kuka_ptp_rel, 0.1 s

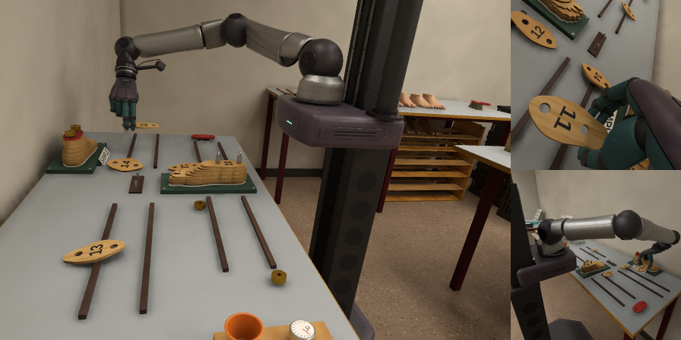R joints 60 80 67 60 -35 80 -102, 561 -216 90, 1 -4 -100, 1 100 -4, 36, tips 15 19 124, 24 71 126, 6 69 125, -10 40 60, -21 41 55. Torso joints 697. Base. Camera 458 899 378, -25 -90 -35, -97 23 10

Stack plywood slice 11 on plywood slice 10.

PTP_REL {A1 1.99, A2 -2.90, A3 0.55, A4 6.54, A5 0.48, A6 -3.23, A7 3.14}
GRIP(20.7)
SET_ring({ring_x 0.1, ring_y 1.1, ring_z -1.4})
SET_little({little_x -0.6, little_y -0.3, little_z -1.4})
